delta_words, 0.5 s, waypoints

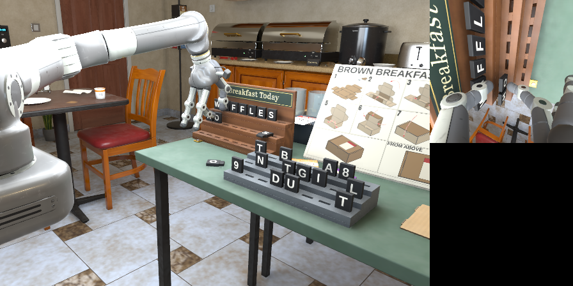R 8 235 1156, 27 93 26, -66 37 -65, 28, tips 0 -29 176, 30 124 157, 0 22 178, -30 124 158. Base. Camera 340, 0 29 96, 100 -1 0

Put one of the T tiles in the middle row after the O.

R left 5 up 22 near 15 close 5t500505500i500500500m500501500r500501499 B500500500
